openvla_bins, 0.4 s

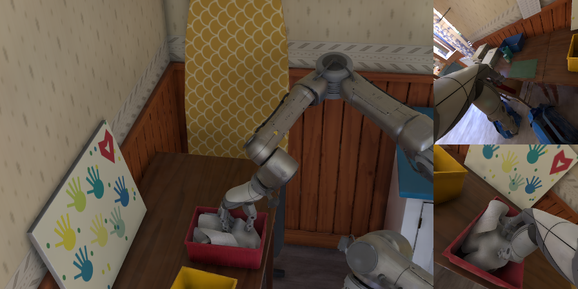R 59 224 1568, 5 81 58, -98 -8 19, 30, tips 15 28 135, 25 76 137, 6 73 136, -11 74 131. L 194 379 1049, 6 81 58, 84 -36 41, 104, tips 9 10 133, 25 -112 135, 6 -113 135, -11 -113 131. Camera 1169, -6 -81 -58

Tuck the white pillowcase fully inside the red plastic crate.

125 72 88 128 128 128 68 128 128 128 128 126 128 128 128 128 128 128 128 129 127 128 128 128 128 255 128 128 128 128 128 128 128 128 128 128 128 128
